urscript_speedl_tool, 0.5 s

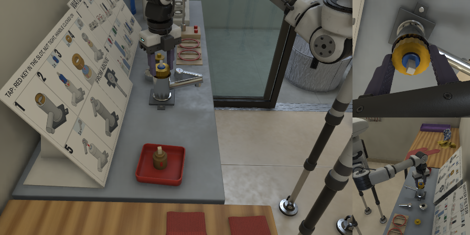R -40 462 754, 1 100 0, 82 0 57, 50. Camera 575, 1 66 75, 100 -1 0

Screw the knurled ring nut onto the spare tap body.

speedl(in_tool([0.000, -0.001, 0.000, 0.00, 0.00, 0.28]), a=5)
rq_move(117)
